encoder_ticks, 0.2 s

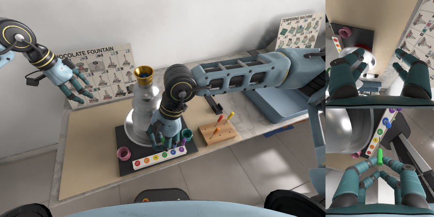R joints 100 31 -98 124 -71 70 44, 286 -1 230, -23 21 -95, -70 -71 1, 7, tips 18 -12 130, 19 12 130, -19 6 130, -19 -5 130. L joints 82 68 -70 104 -83 89 61, 484 280 279, 11 -23 -97, 91 42 0, 65, tips 18 40 131, 19 -41 131, -19 -40 131, -19 40 131. Torso joints 728. Base. Head -3 54. Camera 127 -2 638, 59 -3 -81, -5 -100 0
3183,2397,933,3456,1242,2847,2546,7,18,-12,130,19,12,130,-19,6,130,-19,-5,130,2981,2819,1247,3229,1105,3066,2744,65,18,40,131,19,-41,131,-19,-40,131,-19,40,131,728,0,0,2048,2018,2661

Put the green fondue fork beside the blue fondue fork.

3165,2392,908,3463,1199,2816,2566,0,18,-1,126,19,-6,122,-19,-10,121,-19,10,121,2980,2819,1247,3229,1106,3066,2743,65,18,40,131,19,-41,131,-19,-40,131,-19,40,131,728,0,0,2048,2016,2661
